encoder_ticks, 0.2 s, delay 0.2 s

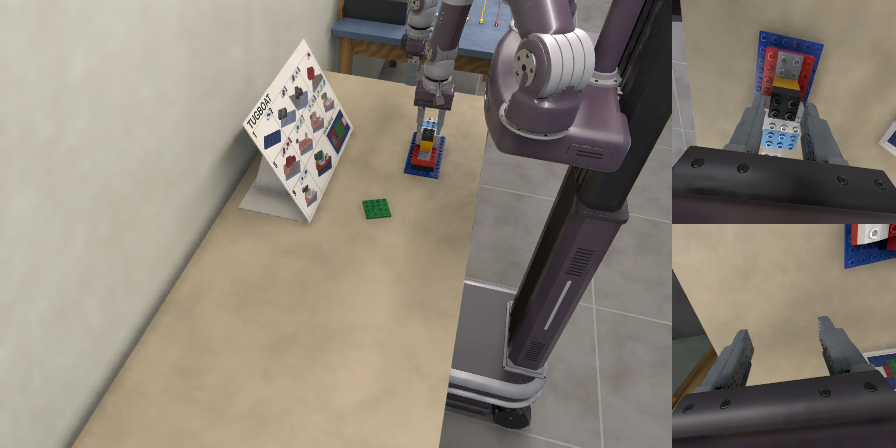R joints 31 44 33 96 1 8 -33, 352 -367 132, -1 1 -100, 0 100 1, 72. L joints -57 50 31 84 1 15 -32, 267 -136 117, -1 1 -100, 100 3 -1, 40. Torso joints 841. Base. Camera 195 1092 954, 18 -68 -71, -96 -27 2
2405,2545,2427,3135,2062,2137,1675,72,1395,2620,2405,3004,2057,2216,1689,40,841,0,0,2048

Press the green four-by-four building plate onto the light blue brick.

2405,2546,2427,3134,2061,2137,1676,72,1478,2538,2443,3093,2061,2171,1606,79,841,0,0,2048
